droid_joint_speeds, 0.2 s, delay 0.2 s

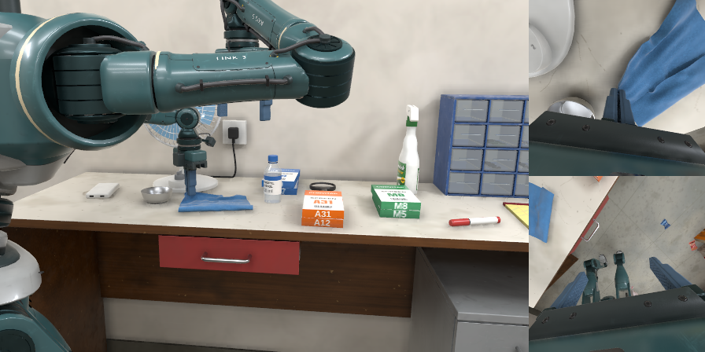R joints 92 43 -63 114 -76 115 -105, 380 -172 395, 0 0 -100, 0 -100 0, 110. L joints 74 36 -84 80 78 -84 37, 531 202 141, 0 0 -100, -13 -99 0, 2. Torso joints 373. Base. Camera -247 -827 469, 71 67 -22, 69 -72 1

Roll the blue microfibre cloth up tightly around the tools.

[0.00, 0.00, 0.00, 0.00, 0.00, 0.00, 0.00, 0.00, -0.04, 0.04, -0.05, 0.00, -0.08, 0.09, -0.55, 0.97, 0.000, 0.000, 0.000, 0.00]
